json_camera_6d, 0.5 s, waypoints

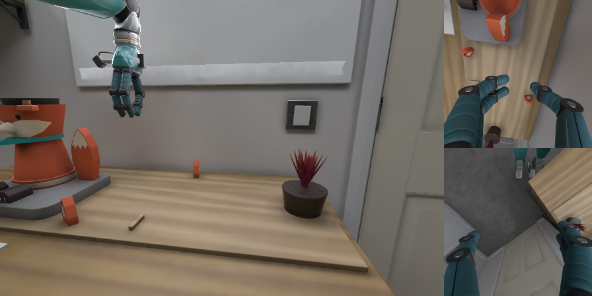R 316 -182 -15, 0 97 23, -69 -16 70, 126, tips 0 -75 146, 12 74 147, -12 74 147. L -230 -96 527, -1 98 18, 7 -18 98, 34, tips 0 29 145, 12 -23 146, -12 -22 147. Base. Head 46 13. Camera 226, 0 -97 -22
{"right": {"position": [0.316, -0.182, -0.015], "rotation": [-0.719, 0.158, -0.677, -0.695, -0.161, 0.701], "gripper": 0.126, "thumb": [0.000, -0.075, 0.146], "index": [0.012, 0.074, 0.147], "middle": [-0.012, 0.074, 0.147]}, "left": {"position": [-0.230, -0.096, 0.527], "rotation": [-0.998, -0.024, 0.066, 0.069, -0.182, 0.981], "gripper": 0.034, "thumb": [0.000, 0.029, 0.145], "index": [0.012, -0.023, 0.146], "middle": [-0.012, -0.022, 0.147]}, "base": [0.000, 0.000, 0.000], "head": [0.800, 0.226]}

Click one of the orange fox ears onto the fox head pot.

{"right": {"position": [0.316, -0.182, -0.015], "rotation": [-0.719, 0.158, -0.677, -0.695, -0.161, 0.701], "gripper": 0.126, "thumb": [0.000, -0.075, 0.146], "index": [0.012, 0.074, 0.147], "middle": [-0.012, 0.074, 0.147]}, "left": {"position": [-0.167, -0.056, 0.553], "rotation": [-0.811, 0.123, -0.572, -0.585, -0.136, 0.800], "gripper": 0.031, "thumb": [0.000, 0.025, 0.146], "index": [0.012, -0.024, 0.147], "middle": [-0.012, -0.024, 0.147]}, "base": [0.000, 0.000, 0.000], "head": [0.798, 0.226]}
